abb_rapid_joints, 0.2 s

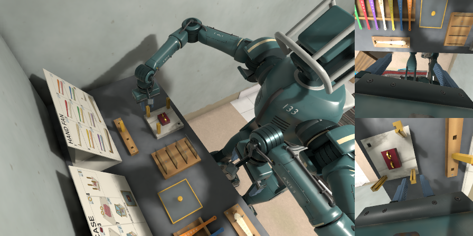R joints 90 55 -99 91 -91 81 -66, 496 -322 883, 0 -2 -100, 98 19 0, 33. L joints 115 52 -87 130 117 -97 80, 307 172 1070, 0 0 -100, 0 -100 0, 110. Torso joints 368. Base. Camera 622 386 1768, -22 -55 -81, -95 32 4
T_ROB_R: MoveAbsJ [90.1,55.4,-99.5,90.7,-91.0,81.2,-65.8], vmax, fine, tool0;
T_ROB_R: g_MoveTo 32.7;
T_ROB_L: MoveAbsJ [115.3,52.0,-87.3,129.5,116.6,-97.1,79.7], vmax, fine, tool0;
T_ROB_L: g_MoveTo 110.0;
Set_torso [367.8];
Set_base [0.0,0.0,0.0];

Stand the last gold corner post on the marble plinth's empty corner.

T_ROB_R: MoveAbsJ [93.1,50.9,-99.9,84.8,-88.4,83.3,-67.6], vmax, fine, tool0;
T_ROB_L: MoveAbsJ [115.3,52.0,-87.3,129.5,116.6,-97.1,79.6], vmax, fine, tool0;
